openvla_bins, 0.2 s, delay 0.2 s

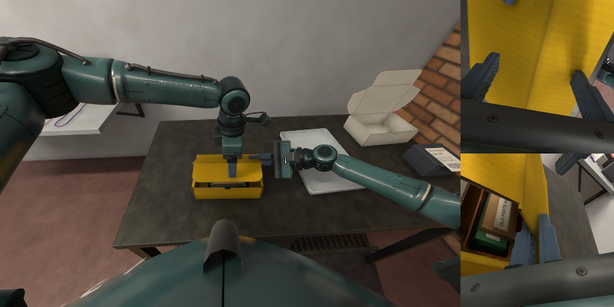R 75 20 566, -91 3 41, -10 -99 -14, 6. L 5 22 504, 1 67 75, 1 75 -67, 85. Base. Head -2 46. Camera 548, 0 -69 -72

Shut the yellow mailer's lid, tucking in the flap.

128 132 128 138 127 128 0 128 130 141 139 129 128 196 128 128 128 128 128
